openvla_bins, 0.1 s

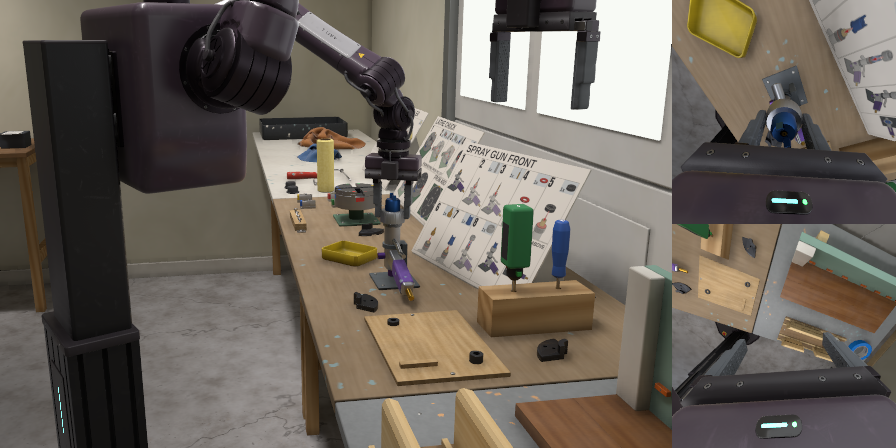R 239 -153 821, 0 97 26, 56 21 -80, 110. L 119 -25 1458, 1 97 26, 96 7 -28, 50. Base. Camera 505, -1 -97 -26

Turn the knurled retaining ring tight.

128 128 128 128 128 128 255 128 128 128 128 140 131 100 128 128 128
